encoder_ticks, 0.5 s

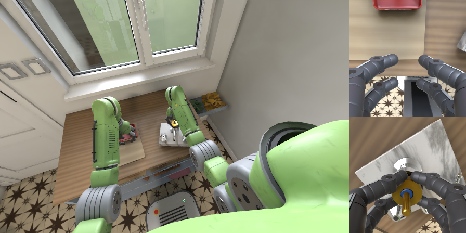R joints -3 -5 61 50 130 134 -88, 530 -172 119, -1 0 -100, -75 -66 0, 3, tips 21 -7 143, 18 12 145, -18 17 146, -18 -19 146. L joints -11 -21 83 52 117 151 -141, 474 117 191, 0 0 -100, 0 -100 0, 26, tips 18 21 147, 18 -21 147, -18 -21 147, -18 21 147. Torso joints 770. Base. Camera 103 -25 807, 56 -19 -81, -32 -95 0
2011,1995,2740,2612,3530,3577,1049,3,21,-7,143,18,12,145,-18,17,146,-18,-19,146,1917,1814,2990,2637,3384,3766,442,26,18,21,147,18,-21,147,-18,-21,147,-18,21,147,770,0,0,2048

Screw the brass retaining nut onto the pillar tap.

2009,2043,2621,2721,3479,3647,1718,0,18,18,127,18,-31,113,-18,-30,112,-18,29,113,1918,1819,2986,2634,3385,3765,442,26,18,21,147,18,-21,147,-18,-21,147,-18,20,147,770,0,0,2048
